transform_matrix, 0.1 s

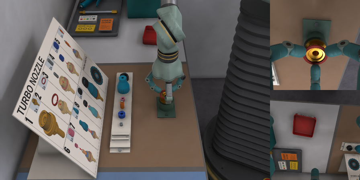R 446 81 1057, 0 0 -100, 0 100 0, 142, tips 0 -82 147, 71 41 147, -71 41 147. L 340 435 839, 0 0 -100, -50 -87 0, 35, tips 0 26 132, 21 -12 132, -23 -12 133. Base. Camera 79 1107 1526, 36 -64 -68, -89 -46 -4
right matrix: -1.000 0.002 -0.003 0.446 0.002 1.000 -0.001 0.081 0.003 -0.001 -1.000 1.057; gripper: 0.142; thumb: 0.000 -0.082 0.147; index: 0.071 0.041 0.147; middle: -0.071 0.041 0.147
left matrix: 0.866 -0.500 0.001 0.340 -0.500 -0.866 0.000 0.435 0.001 0.000 -1.000 0.839; gripper: 0.035; thumb: 0.000 0.026 0.132; index: 0.021 -0.012 0.132; middle: -0.023 -0.012 0.133
base: 0.000 0.000 0.000

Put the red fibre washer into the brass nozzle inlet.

right matrix: -1.000 0.002 -0.002 0.446 0.002 1.000 -0.001 0.081 0.002 -0.001 -1.000 1.057
left matrix: 0.866 -0.500 0.001 0.340 -0.500 -0.866 0.000 0.434 0.001 0.000 -1.000 0.836; gripper: 0.020; thumb: 0.000 0.023 0.130; index: 0.018 -0.011 0.131; middle: -0.019 -0.009 0.131
